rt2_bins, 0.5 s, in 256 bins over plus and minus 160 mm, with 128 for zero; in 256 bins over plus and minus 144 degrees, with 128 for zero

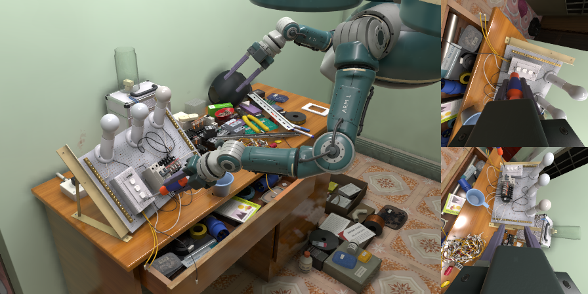R 439 96 431, 43 57 -69, 75 19 63, 42. L 344 455 275, 75 14 -65, 52 48 71, 25. Camera -317 1025 909, 56 -65 -51, -75 -66 0

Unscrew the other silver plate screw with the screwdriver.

0 128 128 128 128 128 128 120 129 126 128 87 135 164 255
